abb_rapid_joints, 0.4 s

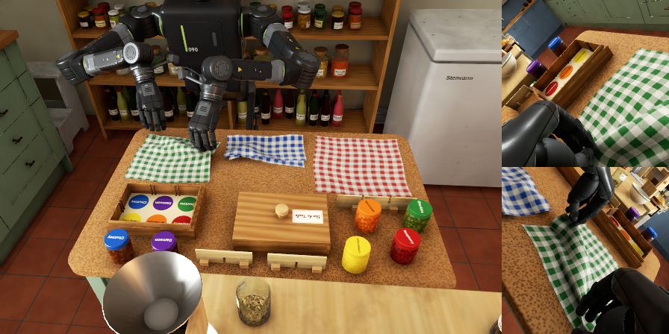R joints 85 36 -67 116 57 -84 49, 500 -71 902, 1 0 -100, 91 41 1, 14, tips 14 32 125, 21 61 125, 4 62 125, -12 62 121, -27 64 110. L joints 89 30 -68 91 57 -78 41, 611 88 910, 1 0 -100, -96 29 -1, 0, tips 16 -49 119, 22 -53 125, 4 -52 124, -13 -48 122, -28 -50 109. Torso joints 191. Base. Camera 1470 339 1590, -75 -10 -66, -10 99 -3
T_ROB_R: MoveAbsJ [85.0,36.5,-67.0,116.2,57.2,-84.1,49.2], vmax, fine, tool0;
T_ROB_R: g_MoveTo 14.1;
T_ROB_R: Set_thumb [14.4,32.3,124.5];
T_ROB_R: Set_index [21.0,61.2,125.5];
T_ROB_R: Set_middle [4.2,61.6,125.4];
T_ROB_R: Set_ring [-12.3,61.7,121.5];
T_ROB_R: Set_little [-27.4,63.7,109.6];
T_ROB_L: MoveAbsJ [89.1,29.9,-68.3,91.4,57.1,-78.4,40.8], vmax, fine, tool0;
T_ROB_L: g_MoveTo 0.0;
T_ROB_L: Set_thumb [15.9,-49.1,119.5];
T_ROB_L: Set_index [22.2,-53.3,125.1];
T_ROB_L: Set_middle [4.1,-51.7,124.0];
T_ROB_L: Set_ring [-12.6,-47.9,121.9];
T_ROB_L: Set_little [-27.6,-50.5,109.5];
Set_torso [190.6];
Set_base [0.0,0.0,0.0];

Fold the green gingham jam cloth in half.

T_ROB_R: MoveAbsJ [85.3,36.0,-66.9,114.0,57.0,-84.1,48.8], vmax, fine, tool0;
T_ROB_R: g_MoveTo 22.3;
T_ROB_R: Set_thumb [14.8,27.8,124.5];
T_ROB_R: Set_index [21.0,65.6,125.5];
T_ROB_R: Set_middle [4.2,66.0,125.1];
T_ROB_R: Set_ring [-12.3,66.3,121.5];
T_ROB_R: Set_little [-27.4,68.1,109.6];
T_ROB_L: g_MoveTo 0.4;
T_ROB_L: Set_thumb [18.1,-64.5,111.1];
T_ROB_L: Set_index [20.1,-38.6,118.0];
T_ROB_L: Set_middle [4.7,-45.7,120.9];
T_ROB_L: Set_ring [-12.6,-47.8,121.9];
T_ROB_L: Set_little [-27.6,-50.4,109.5];
Set_base [0.0,0.1,0.0];
